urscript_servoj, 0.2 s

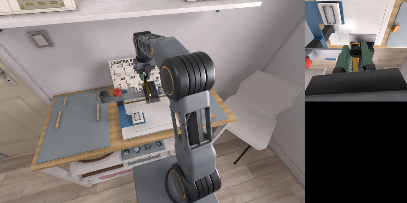R joints -5 24 83 0 73 -5, 551 47 297, -1 1 -100, 18 -98 -1, 24. Torso joints 494. Base. Head -15 50. Camera 15 146 738, 62 -17 -77, -26 -97 0
servoj([-0.0916, 0.4233, 1.4432, 0.0081, 1.2799, -0.0868])
rq_move(190)
set_torso([0.494])
set_base([0.000, 0.000, 0.0000])
set_head([-0.2608, 0.8715])

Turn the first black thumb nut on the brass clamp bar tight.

servoj([-0.0934, 0.4341, 1.4279, 0.0070, 1.2925, 0.3953])
rq_move(213)
set_head([-0.2595, 0.8715])
